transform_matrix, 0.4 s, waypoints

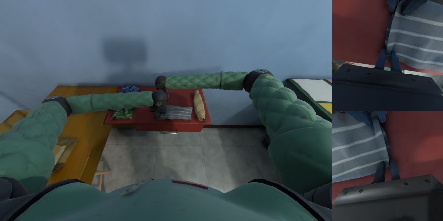R 703 50 776, -7 10 -99, 11 99 10, 15. L 601 61 776, 10 9 -99, -12 -99 -10, 15. Base. Head 0 52. Camera 138 1 1434, 61 0 -79, 0 -100 0
right matrix: -0.991 0.114 -0.072 0.703 0.106 0.989 0.105 0.050 0.083 0.096 -0.992 0.776; gripper: 0.015
left matrix: 0.988 -0.119 0.096 0.601 -0.127 -0.988 0.088 0.061 0.084 -0.099 -0.992 0.776; gripper: 0.015
base: 0.000 0.000 0.000
head: -0.001 0.900

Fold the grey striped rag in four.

right matrix: -0.991 0.116 -0.062 0.701 0.103 0.978 0.179 0.043 0.081 0.171 -0.982 0.771; gripper: 0.008
left matrix: 0.988 -0.117 0.104 0.600 -0.134 -0.977 0.168 0.055 0.082 -0.180 -0.980 0.773; gripper: 0.007
head: 0.001 0.899
